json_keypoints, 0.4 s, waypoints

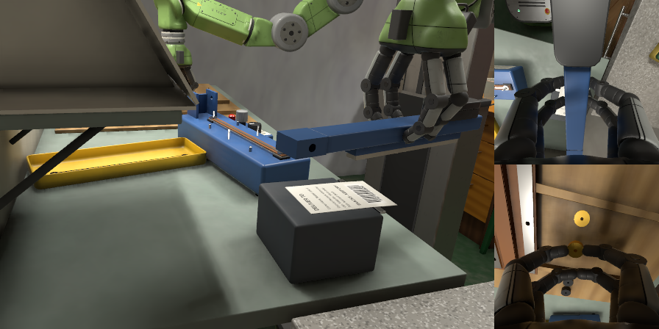R 481 -346 38, 0 4 -100, -100 0 0, 16, tips 18 -17 131, 18 15 131, -18 7 127, -18 -6 127. L 483 395 160, 0 0 -100, 1 100 0, 29, tips 18 22 146, 18 -23 146, -18 -23 146, -18 22 146. Base. Camera 926 731 292, -50 -79 -35, -85 52 5
{"right": {"points": [480.5, -350.5, 157.7, 499.0, -346.3, 37.8, 463.0, -346.2, 37.7], "thumb": [18.4, -17.1, 130.9], "index": [18.4, 14.9, 130.5], "middle": [-18.4, 6.7, 126.9], "ring": [-18.4, -6.5, 126.8]}, "left": {"points": [483.0, 394.9, 280.0, 483.2, 419.3, 159.9, 482.9, 370.4, 160.0], "thumb": [18.2, 22.3, 145.8], "index": [18.4, -22.5, 145.6], "middle": [-18.4, -22.6, 145.6], "ring": [-18.4, 22.2, 145.9]}, "base": [0.0, 0.0, 0.000]}

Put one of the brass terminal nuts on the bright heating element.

{"right": {"points": [493.9, -222.1, 232.9, 503.4, -215.7, 113.0, 482.8, -220.6, 113.0], "thumb": [18.4, -9.4, 127.3], "index": [18.4, 3.4, 124.9], "middle": [-18.4, 5.1, 125.2], "ring": [-18.4, -4.9, 125.1]}, "left": {"points": [482.4, 395.2, 281.3, 482.7, 412.2, 161.3, 482.4, 378.0, 161.4], "thumb": [18.1, -10.8, 128.8], "index": [19.4, 23.4, 117.6], "middle": [-17.4, 23.5, 117.6], "ring": [-17.4, -23.8, 117.8]}, "base": [0.1, 0.0, 0.000]}
